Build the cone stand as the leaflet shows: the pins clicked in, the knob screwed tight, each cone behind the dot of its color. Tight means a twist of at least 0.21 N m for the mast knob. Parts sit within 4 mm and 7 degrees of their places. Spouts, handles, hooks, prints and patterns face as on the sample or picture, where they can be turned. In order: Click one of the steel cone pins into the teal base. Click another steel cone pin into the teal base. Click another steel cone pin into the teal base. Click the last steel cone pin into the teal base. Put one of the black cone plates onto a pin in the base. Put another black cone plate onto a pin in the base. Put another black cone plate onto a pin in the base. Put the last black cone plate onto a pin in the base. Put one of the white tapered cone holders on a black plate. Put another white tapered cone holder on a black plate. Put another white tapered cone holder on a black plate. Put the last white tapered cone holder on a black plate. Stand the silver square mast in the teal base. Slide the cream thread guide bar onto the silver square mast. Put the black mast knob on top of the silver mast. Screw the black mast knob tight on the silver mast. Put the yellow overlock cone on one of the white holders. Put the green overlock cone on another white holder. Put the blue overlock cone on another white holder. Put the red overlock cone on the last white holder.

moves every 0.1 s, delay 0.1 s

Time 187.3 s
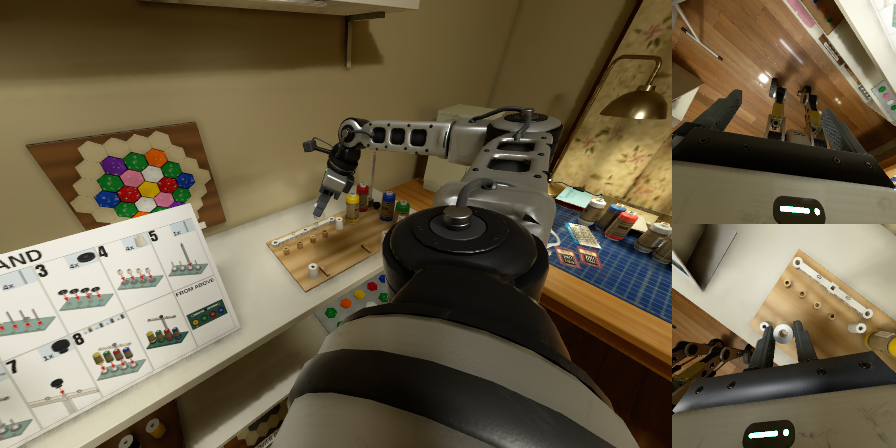C535 R486587388458591504508500600026e564533340 L418561224500600500541500591110e418497152 E434535

R485480503
R490487502500499501500
R495494501
hold
hold
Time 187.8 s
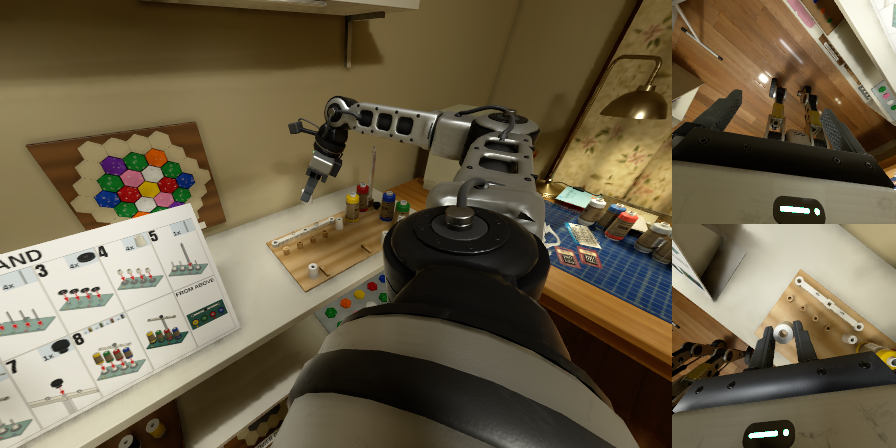C535 R481581389458591503507500600026e561533342 L418561224500600500541500591110e418497152 E434535

B502500503
B507500511
B513500523
R498500500 B520501536
R498500500 B526501547
R498500500 L499501499 B531502556
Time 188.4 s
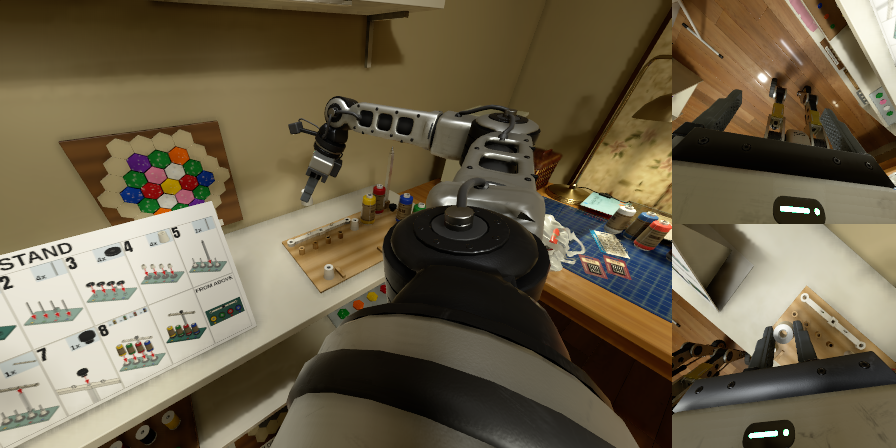C535 R481581389457590503507500600026e560533342 L418561224500600500541500591110e417497152 E434535

R498501500 B535502563
L499500499 B538502569
B540503573
B541503574
R499499499 B541503574
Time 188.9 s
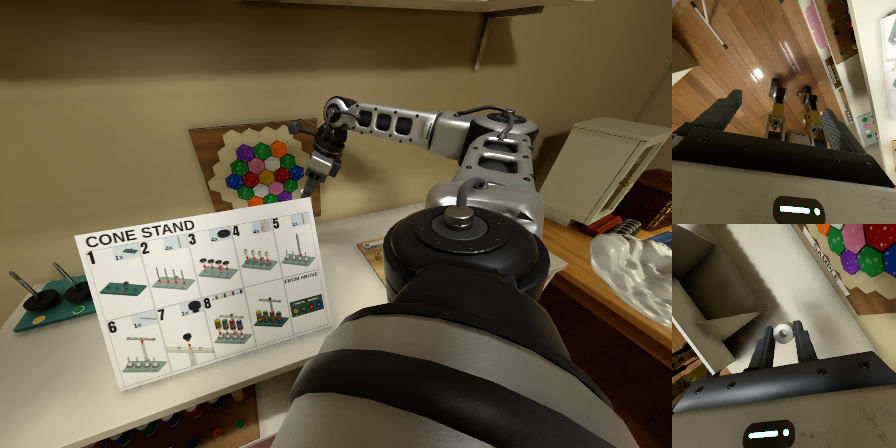C536 R481581389458591503507500600026e560533342 L418561223500600500541500591110e417497152 E434535

B539503571
B536502567
R501499500 B533502560
B529501552
R501500500 B523501542
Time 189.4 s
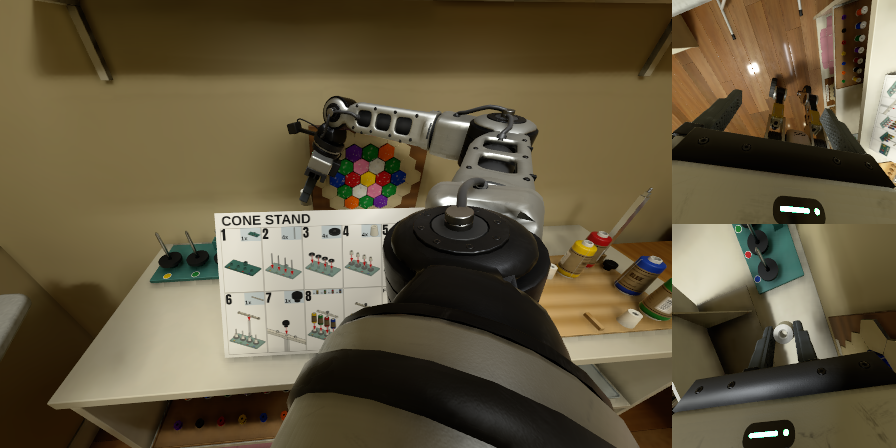C535 R481581389458591503507500600026e560533342 L418561223500600500541500591110e418497152 E434535

B517501532
R503499500 B511500520
L501500500
R502500500 L501500502
R502500500
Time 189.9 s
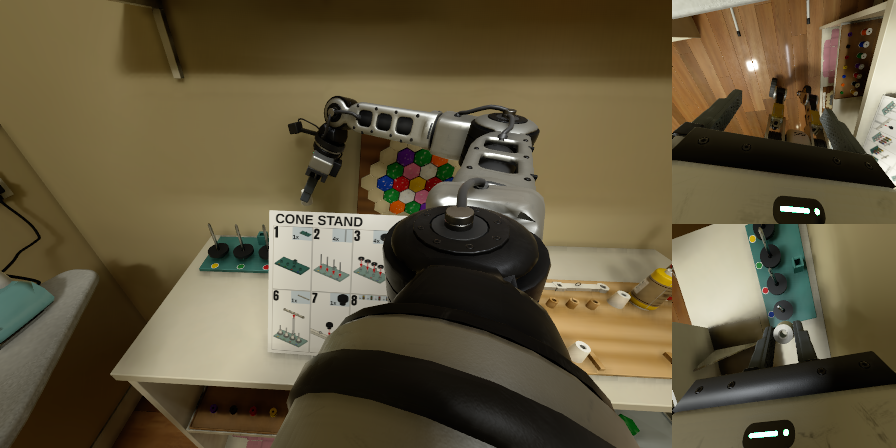C535 R481581389458591503507500600026e561533342 L418562224500600500541500591110e418497152 E434535

hold
hold
hold
hold
R493506499
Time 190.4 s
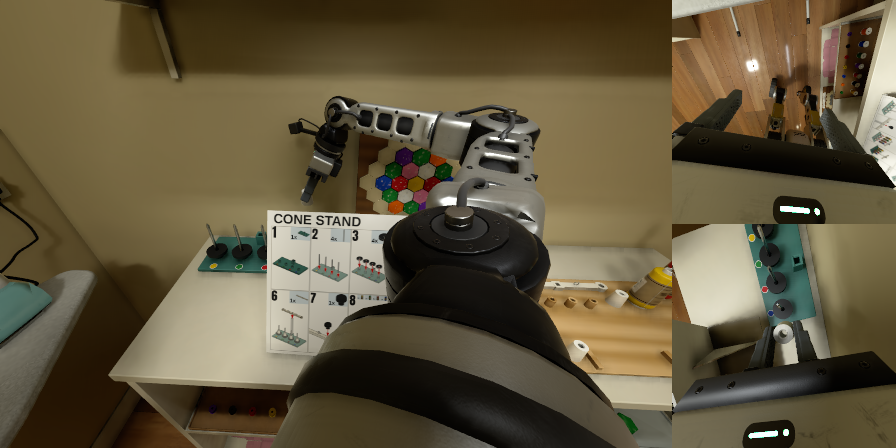C535 R481581389458591503507500600026e561533342 L418562224500600500541500591110e417497152 E434535

R485514497
R477521496
R473524496
R478522497
R485517498
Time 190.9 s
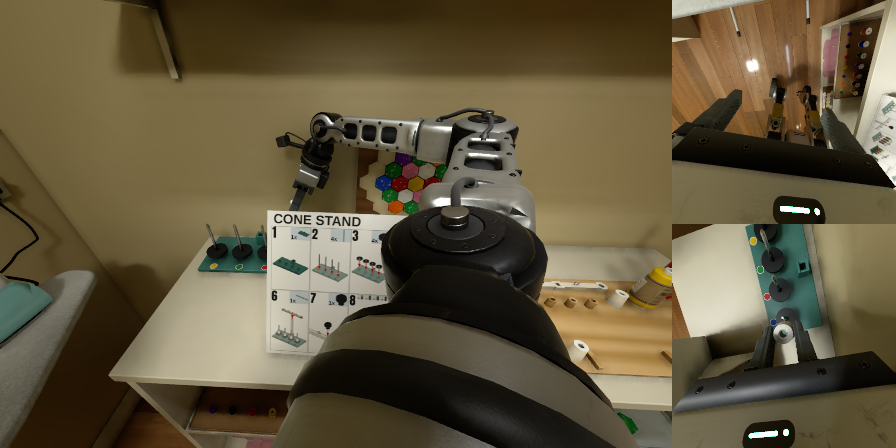C535 R472589387458591503507500600026e555535345 L418562224500600500541500591110e417497152 E434535

R493512499
R498508500
R500507500
R500508499
R500508499
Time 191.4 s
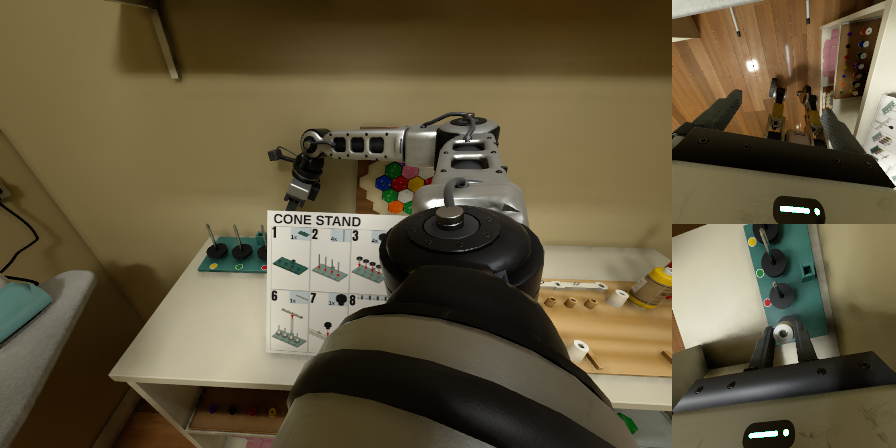C535 R468597387458591503507500600026e551536347 L418562224500600500541500591110e417497152 E434535

R500507500
R500507501
R500508500
R500513500
R500518500
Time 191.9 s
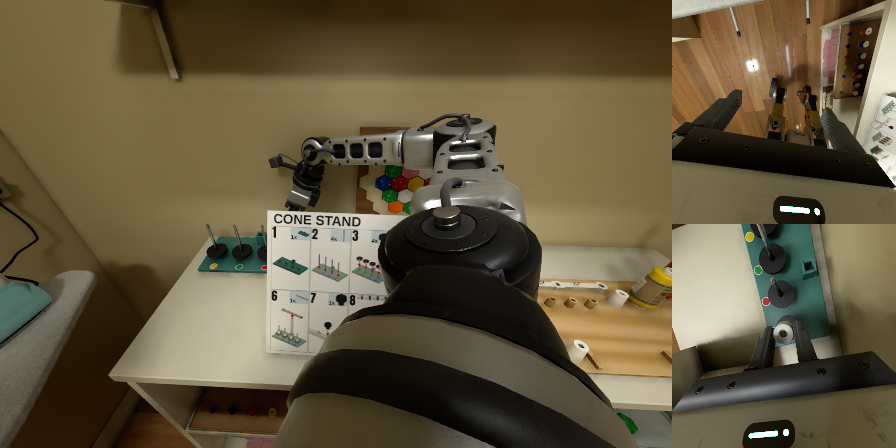C535 R468600387458591503507500600026e551536347 L418562224500600500541500591110e417497152 E434535

R500526500
R501533500
R500532500
R500527500
R500519500
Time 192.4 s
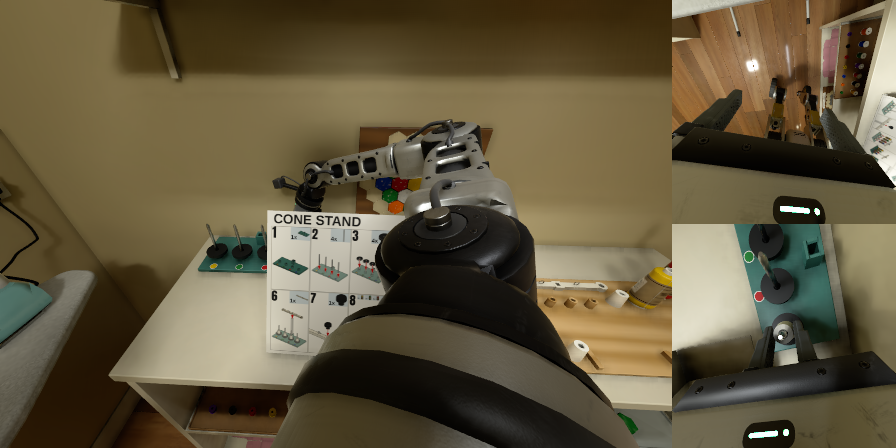C535 R468617387458591503507500600026e546539349 L418562224500600500541500591110e417497152 E434535

R501512500
R500506500
hold
hold
hold
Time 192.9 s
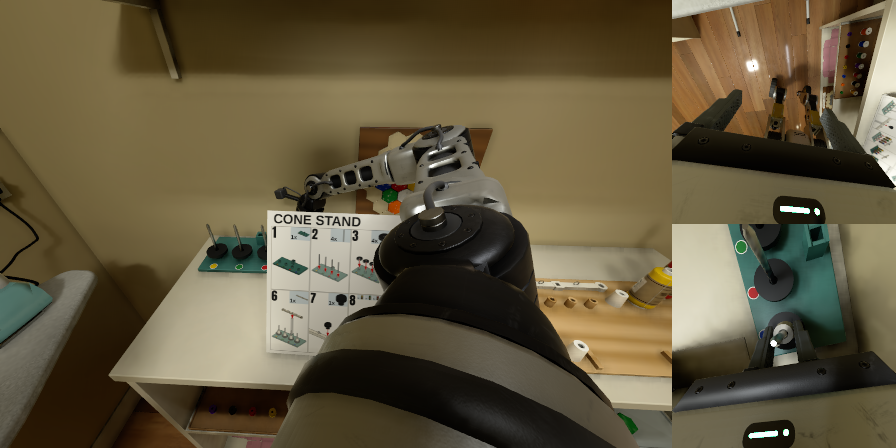C535 R468621387458591503507500600026e545540349 L418562224500600500541500591110e417497152 E434535

R500501500500500500516
hold
hold
hold
R500495500
R500487500
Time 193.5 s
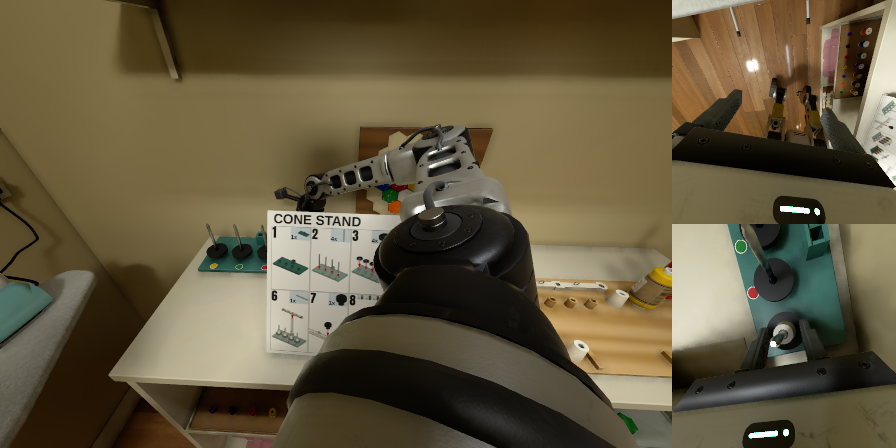C535 R468621387458591503507500600042e545540349 L418562224500600500541500591110e417497152 E434535

R500476501500500499500
R500465502500499498500
R502458504500498495500
R503456507499496491500
R503459510499496489500
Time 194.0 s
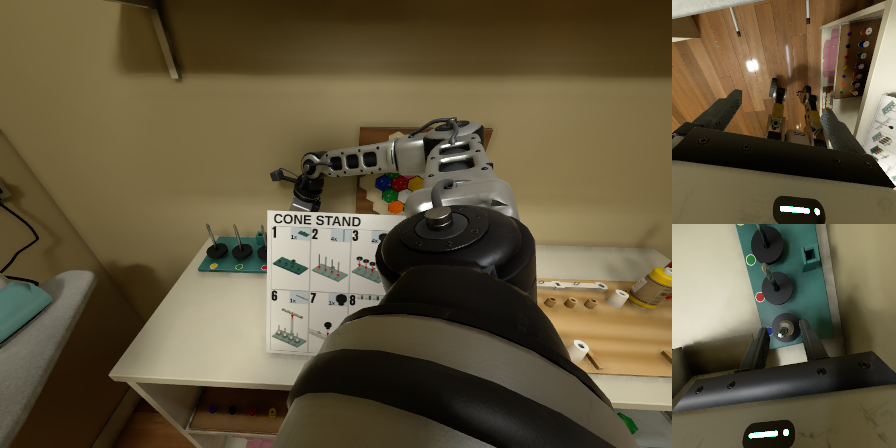C535 R469604388463593502504500600042e547537349 L418562224500600500541500591110e417497152 E434535

R502466510500496489500
R502474508500496491500
R502482506500497493500
R501490503500498496500
hold
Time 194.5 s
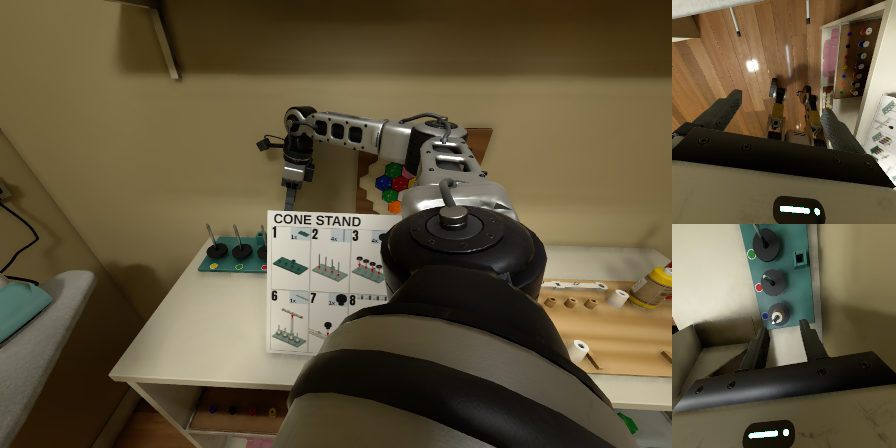C535 R470588393479598500497500600042e540538351 L418562224500600500541500591110e417497152 E434535

hold
R501500500
hold
B497500497
B491500488
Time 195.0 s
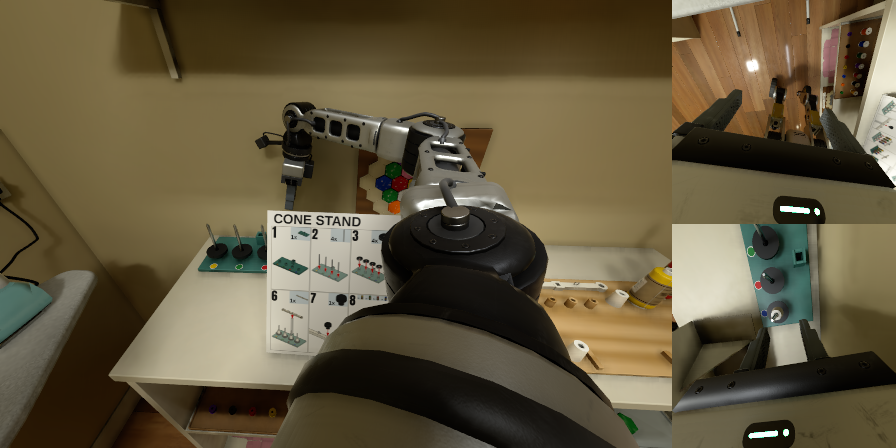C535 R470588393479598499497500600042e540538351 L418562224500600500541500591110e418497152 E434535

B481500474
B472501461
R503499501 L502499501 B463502450
R502499500500501500500 B457502441
B452503434
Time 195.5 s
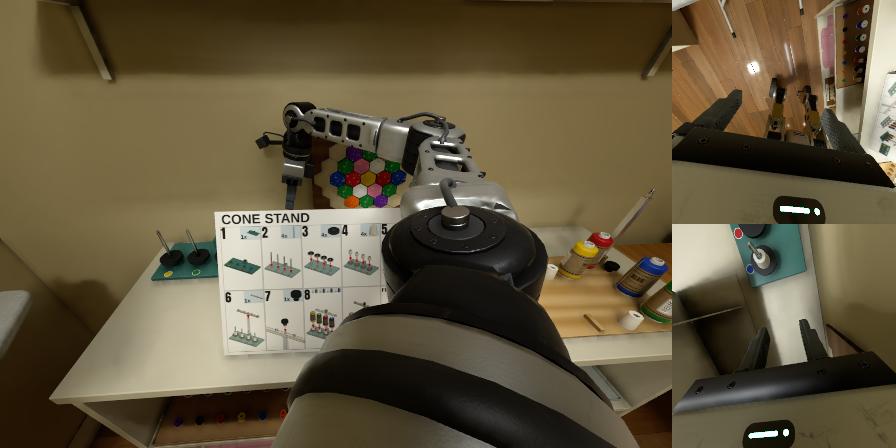C535 R470588393479598499498500600042e540538351 L418562224500600500541500591110e418497153 E434535

R501500500 B449504429
R501500500 B447504427
B447503428
B450503432
B455503438
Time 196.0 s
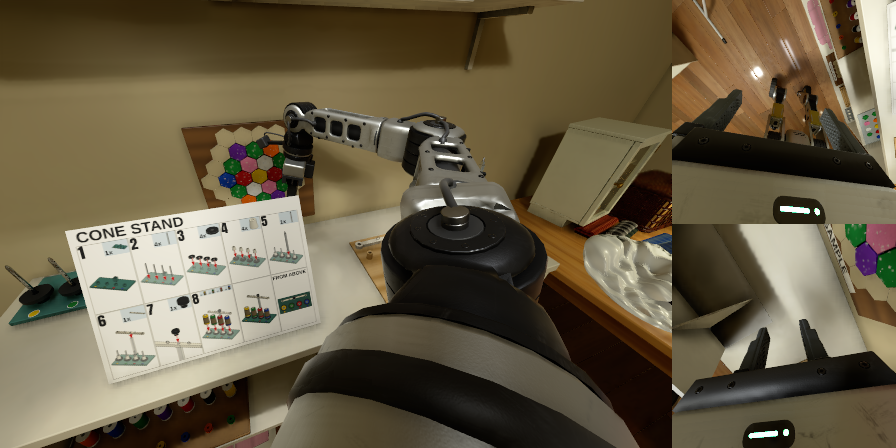C536 R470588393479598499498500600042e540538351 L417561224500600500541500591110e417497153 E434535

B461502445
B468502455
R498500500 B476501467
B486500480
L499501499
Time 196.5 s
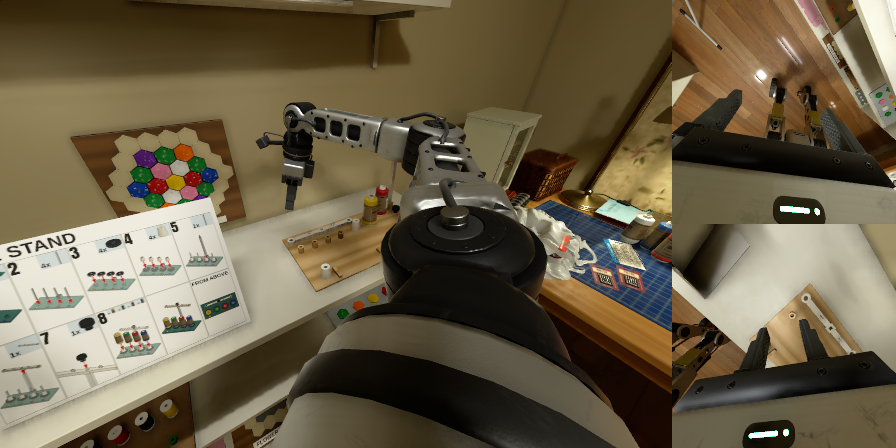C535 R470588393479598500498500600042e539538351 L417561224500600500541500591110e417497153 E434535

R497501500
hold
hold
hold
hold
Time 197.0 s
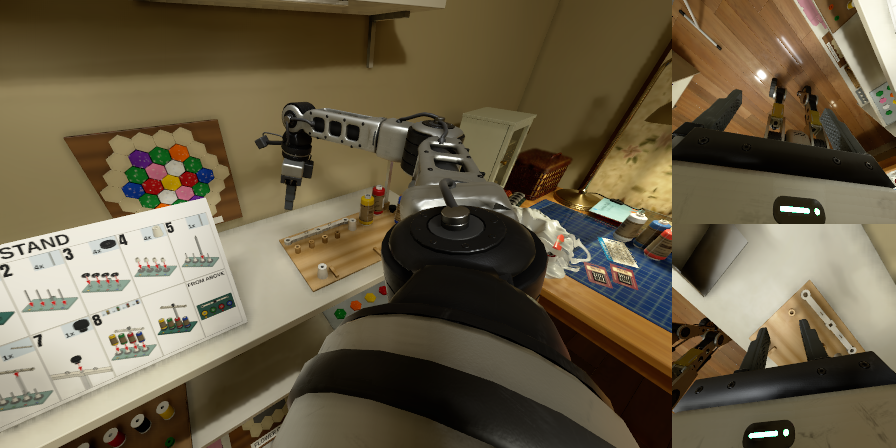C535 R470588393479598499498500600042e540538351 L418562224500600500541500591110e417497152 E434535

L499500500
hold
hold
R504506496
R509512491
R514520485
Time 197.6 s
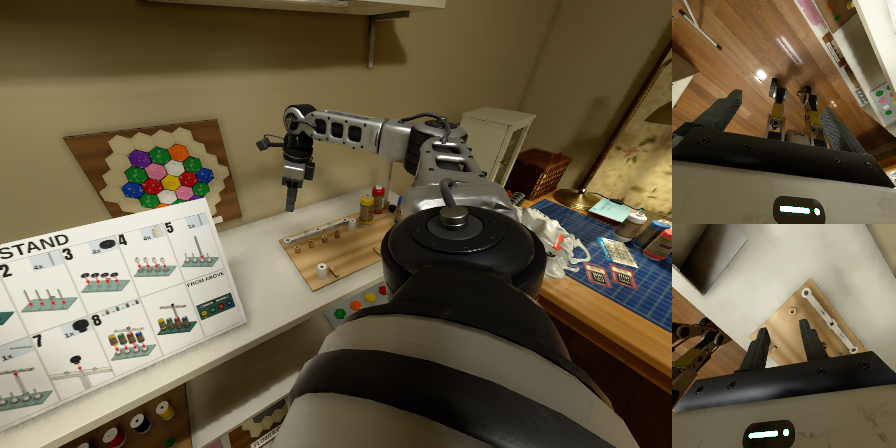C535 R472591391479598500498500600042e543537350 L418562224500600500541500591110e417497152 E434535

R519526481
R522530478
R523532476
R523533476
R522532477
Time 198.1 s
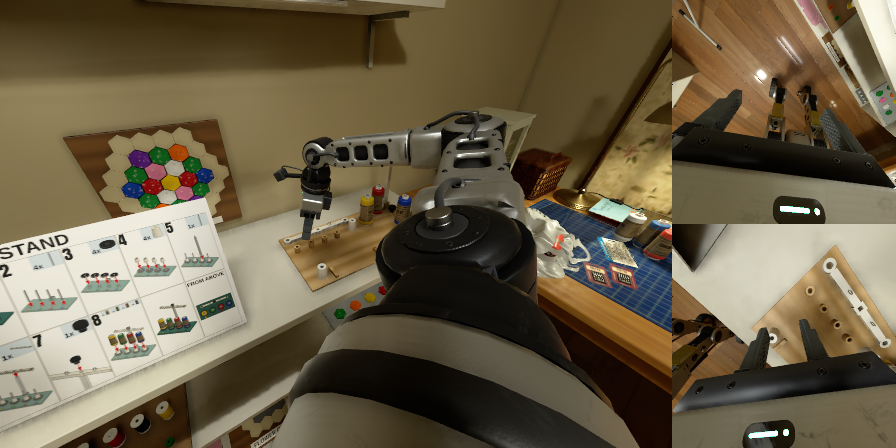C535 R482606380479598500498500600042e553535346 L417562224500600500541500591110e417497152 E434535

R519530480
R515527485
R510521491
R505514495
R501507498500499500500
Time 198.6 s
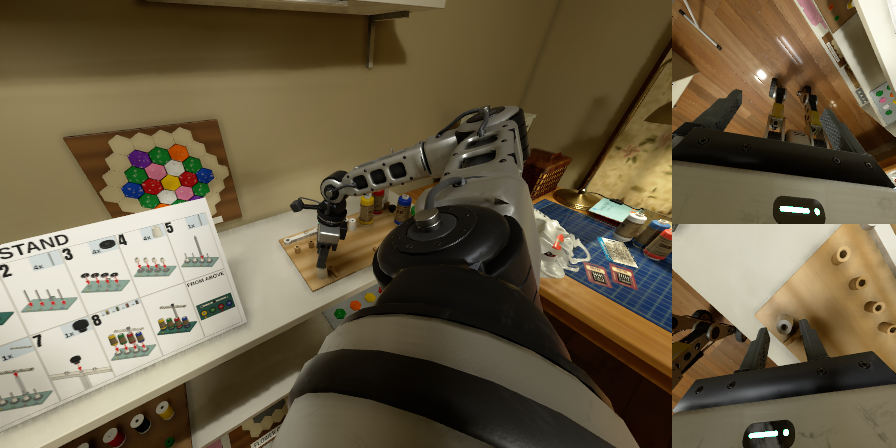C535 R491620371479598500498500600042e558532343 L418562224500600500541500591110e417497152 E434535

R500502500
hold
hold
R500500500
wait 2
R500507500
R500513500
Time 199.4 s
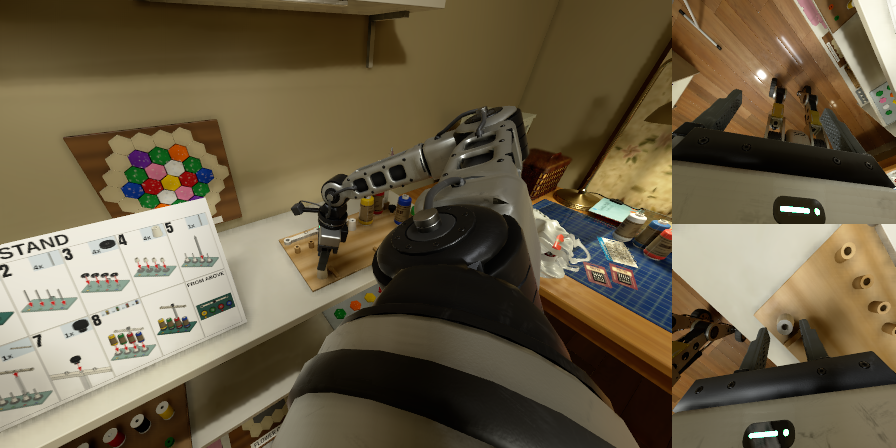C535 R491622371479598499497500600042e558532344 L417562224500600500541500591110e417497152 E434535

R500516500
R500516500
R500513500
R500509500
hold
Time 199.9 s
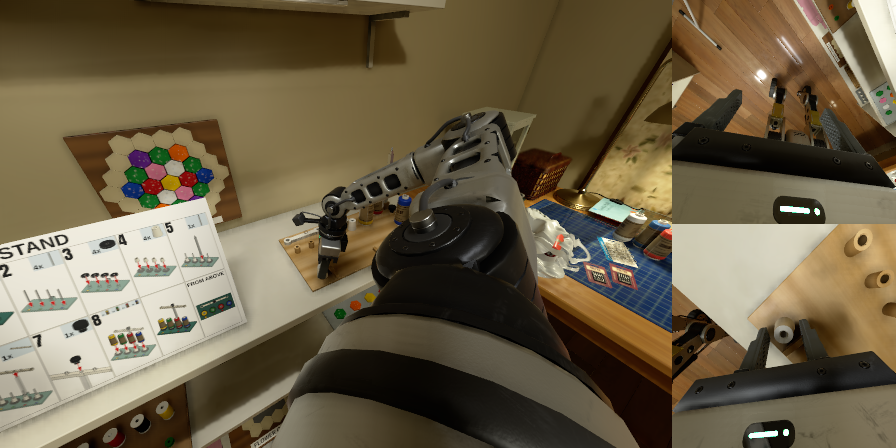C535 R491629371479598499497500600042e555534345 L418562224500600500541500591110e417497152 E434535

hold
R500500500500500500460
R500500500500500500460
R500500500500500500465
hold
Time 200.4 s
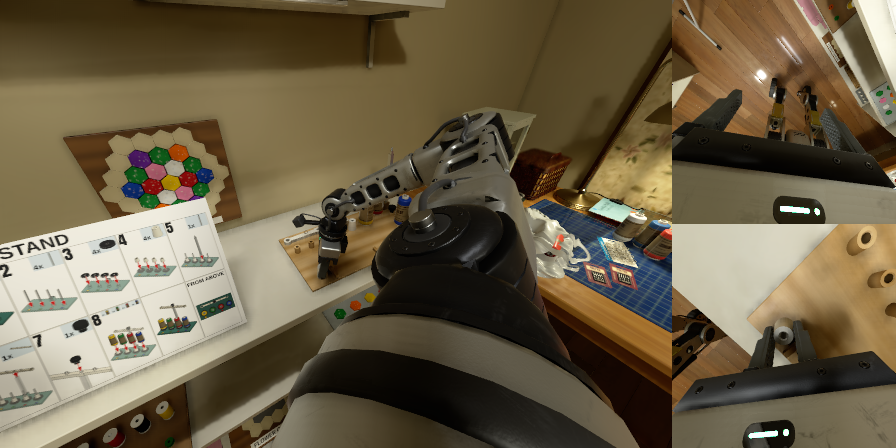C535 R491630371479598499497500600026e555534345 L418562224500600500541500591110e417497152 E434535

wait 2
R500491501
R500479502500501500500
R498467507500503500500
R497459513500506500500
R496456520499509500500e506500497
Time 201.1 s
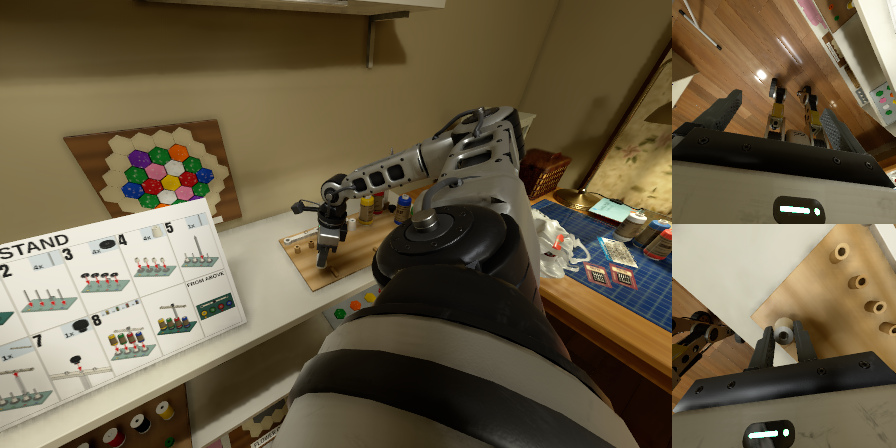C535 R490619374479598500500500600026e557532344 L417562224500600500541500591110e417497152 E434535

R495457525500510500500
R494459528500511500500
R494461529500512500500
R494464527500512500500
R495468524500510500500
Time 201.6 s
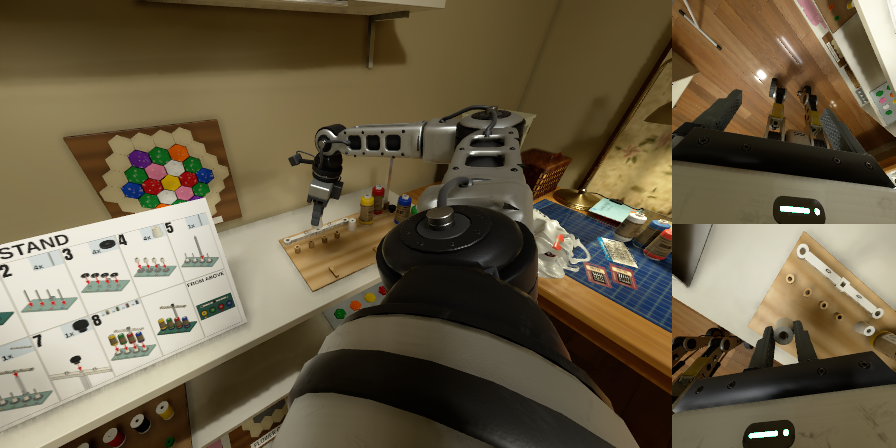C535 R487594390479598504524501597026e556533345 L418562224500600500541500591110e417497152 E434535

R496476518500507500500
R497485511500505499500
R499493506
R500498502501501500500
hold
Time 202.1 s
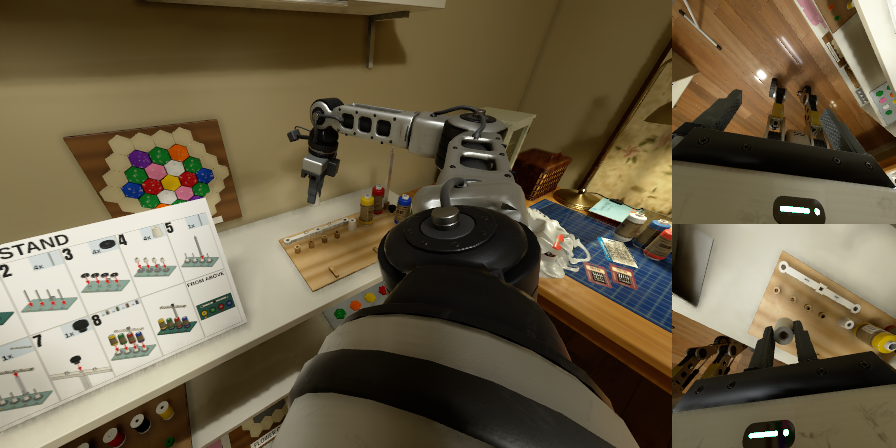C535 R486586395480598506531500595026e553534346 L418562224500600500541500591110e417497152 E434535

hold
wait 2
B502500503
B507500511
B515500522
R497501500 B522501534
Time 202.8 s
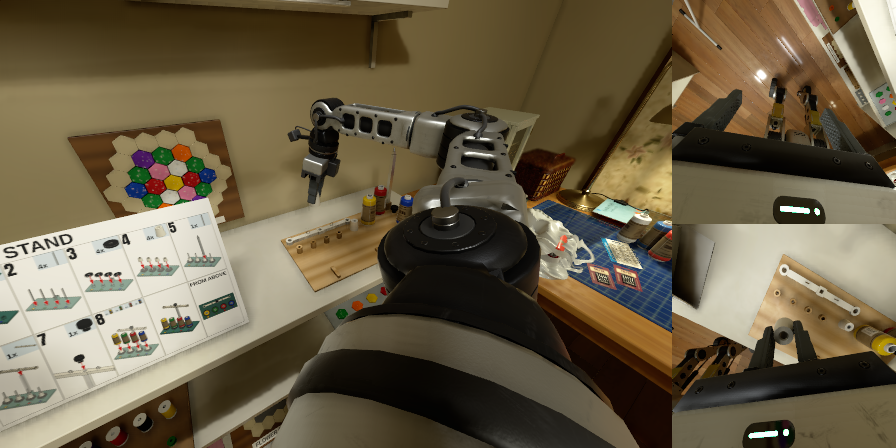C535 R486586395480598507532500595026e550534347 L417561224500600500541500591110e417497152 E434535

B529501544
R498500500 L499500499 B535502553
B541502561
R498500500500499500500 B545503568
B547503572
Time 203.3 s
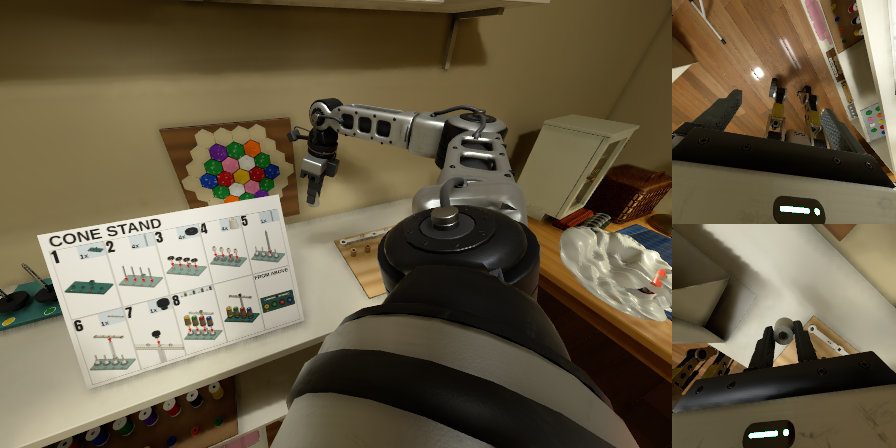C535 R485586395480598506531500595026e546534349 L417561224500600500541500591110e417497150 E434535

R499499499 B548503575
R500499499 L500500499 B549503576
B549504575
B547504572
B544503567
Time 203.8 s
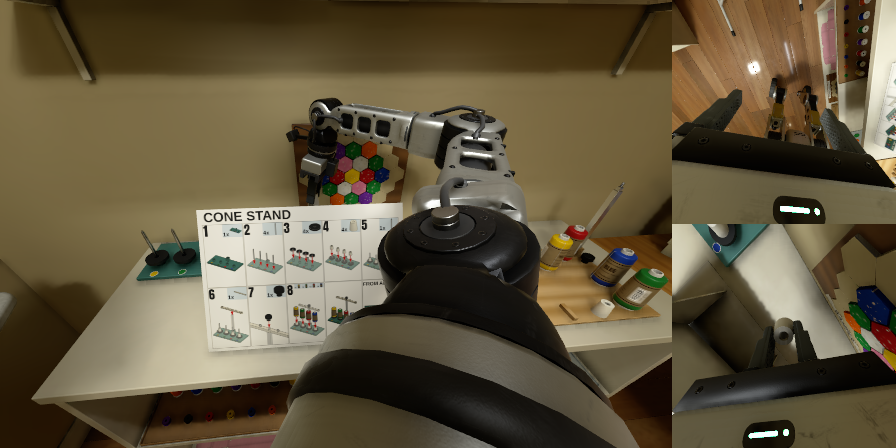C536 R485586395480598506531500595026e552534346 L417561224500600500541500591110e417497152 E434535

B540502561
L501500500 B535502553
R501500500 B529501544
B522501534
R503499500 B515500524
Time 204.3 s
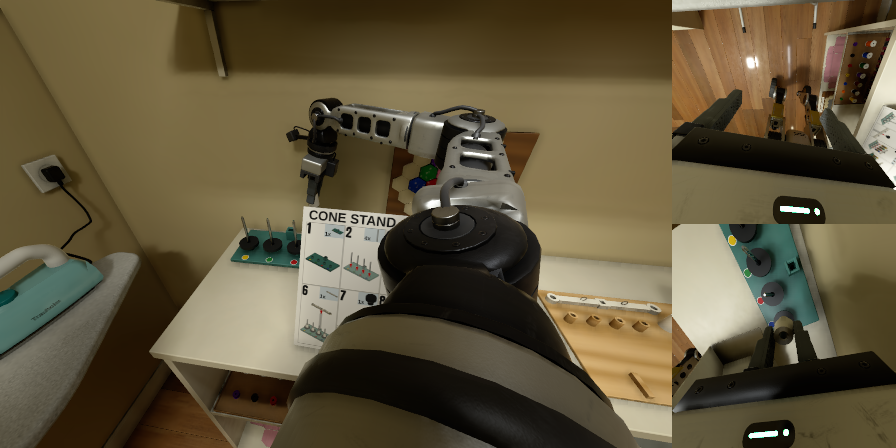C536 R485586395481598506531500595026e553534346 L418562224500600500541500591110e418497152 E434535

B507500512
R502500500500501501500 L501499501
R502500500
R501500500500500500500
hold
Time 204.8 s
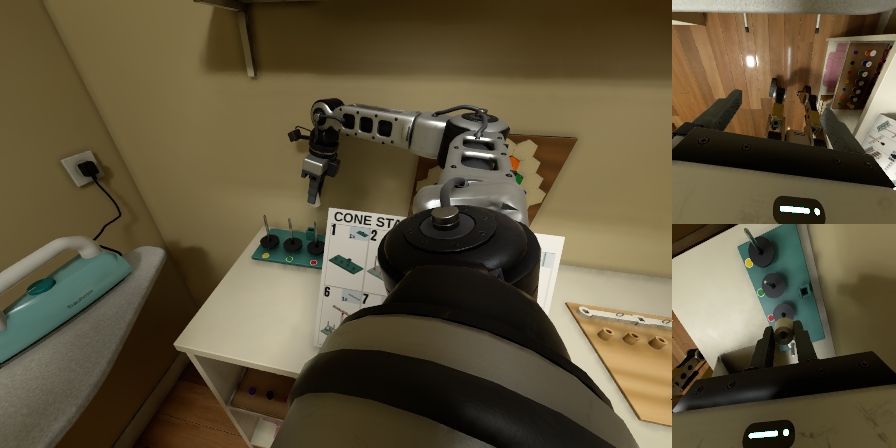C535 R486586395480598507532500595026e553534346 L417561224500600500541500591110e417497152 E434535

hold
hold
R500501499
R500508497
R500516494
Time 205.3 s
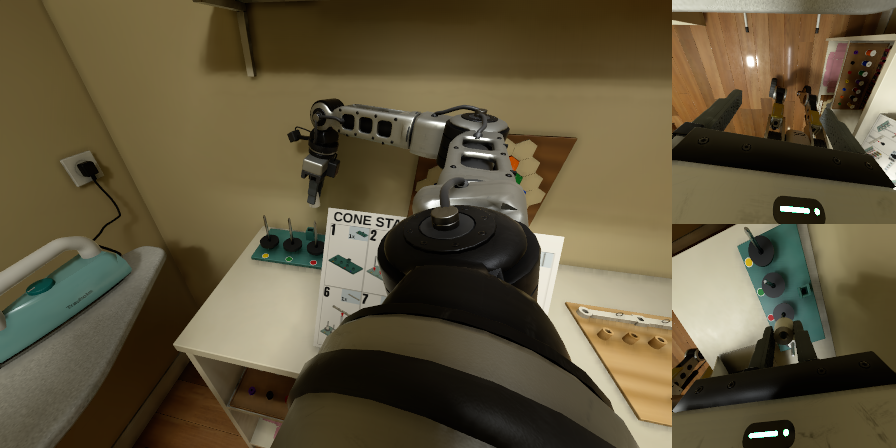C535 R486588395480598506531500595026e553534346 L417561224500600500541500591110e417497152 E434535

R500520494
R500520495
R500518497
R500514499
R500512500
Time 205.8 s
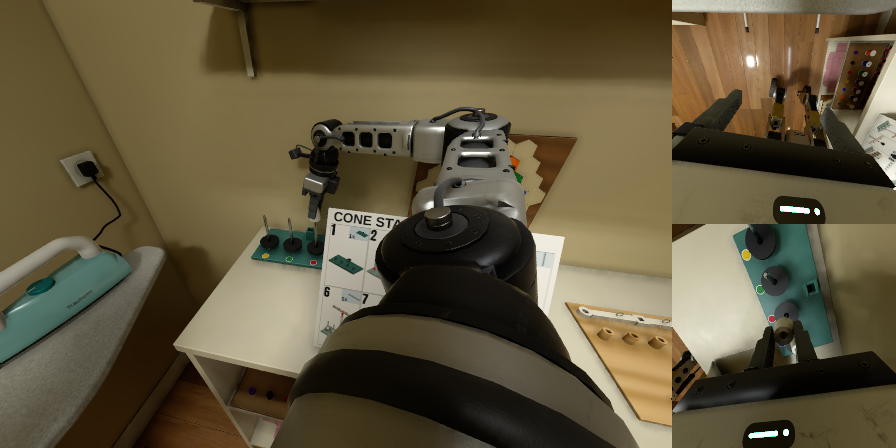C535 R486598392480598506531500595026e554534346 L417561224500600500541500591110e417497152 E434535

R500513500
R500518500
R500523500
R500528500
R500532500
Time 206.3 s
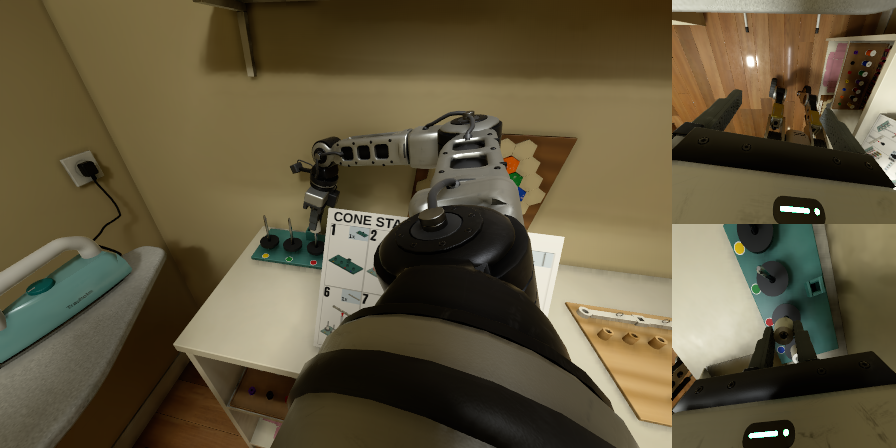C535 R486607392480598506531500595026e552535346 L417561224500600500541500591110e417497152 E434535

R500530500
R500524500
R500517500
R500511500
R500505500
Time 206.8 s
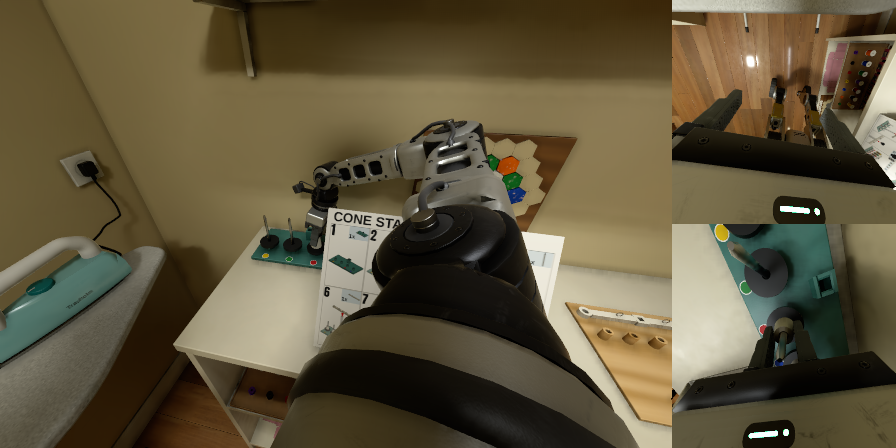C535 R486621392480598506531500595026e549538348 L417561224500600500541500591110e417497152 E434535

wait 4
R501500500
hold
hold
hold
R501500500500500500511
hold
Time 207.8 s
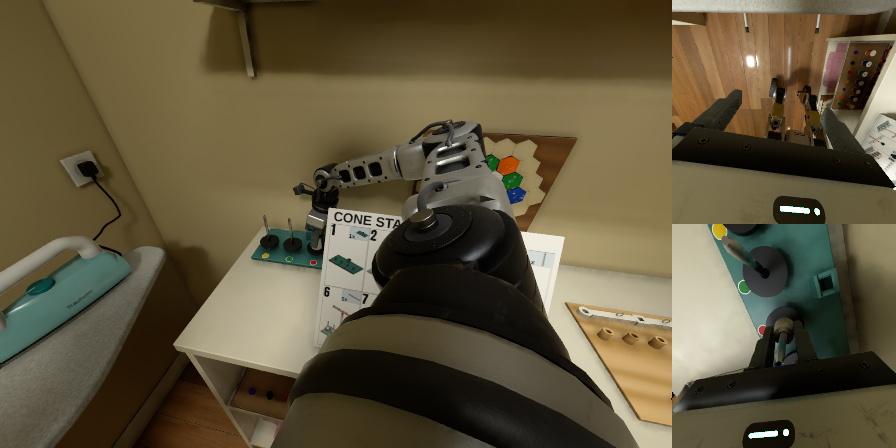C535 R486621392480598506531500595026e548538348 L417561224500600500541500591110e417497152 E434535

hold
hold
R500496500
R500487500
R500475500500501500500
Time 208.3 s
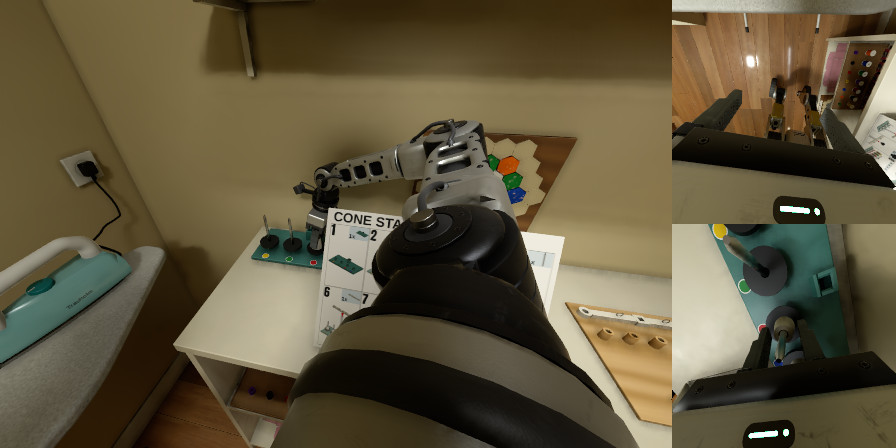C535 R486619392480598506531500595037e549537348 L417561224500600500541500591110e417497152 E434535

R501463500500503501500
R505458500500508501505
R509460500501512502500
R511465501501515502500
R511469502501517502500e516496491
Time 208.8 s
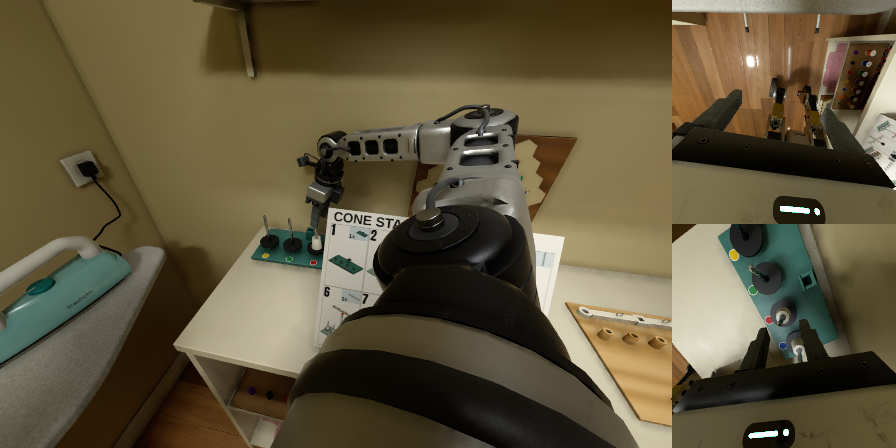C535 R490598393479597511547500588042e558531344 L417561224500600500541500591110e417497152 E434535

R511471502501517502500e514495491
R512472501502516502500e512494492
R513473501502517502500
R512472501502517502500
R511474501501515502500
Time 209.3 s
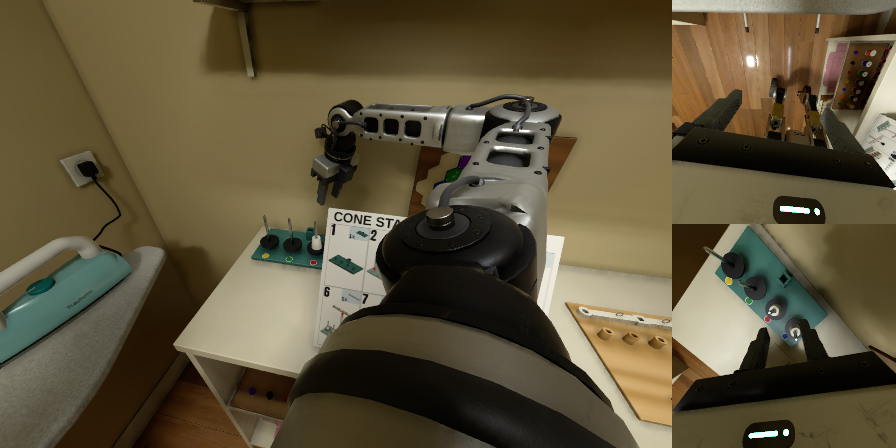C535 R496582393481596521573500568042e565528339 L417561224500600500541500591110e417497152 E434535

R510477501501514502500
R509482501502511501500
R506487501501508500500
R503492501500505500500
hold
